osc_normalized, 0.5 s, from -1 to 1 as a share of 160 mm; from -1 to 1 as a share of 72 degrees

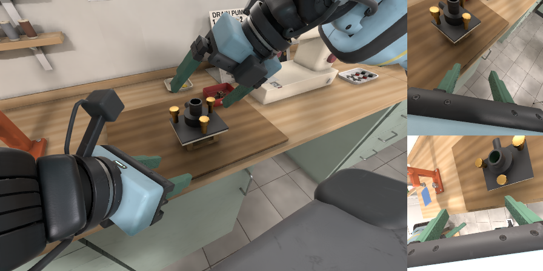R 439 -179 1136, 44 43 -79, -7 -86 -51, 110. L 361 -67 1062, 36 -64 -68, -88 -48 -1, 56. Base. Head -29 45. Camera 188 -39 1309, 63 -34 -70, -48 -88 0

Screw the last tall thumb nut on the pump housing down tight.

[-0.155, -0.027, 0.062, -0.009, -0.146, 0.130, -1.00, 0.000, 0.000, 0.000, 0.000, 0.000, 0.000, -0.02, 0.000, 0.000, 0.000, 0.000, 0.000]
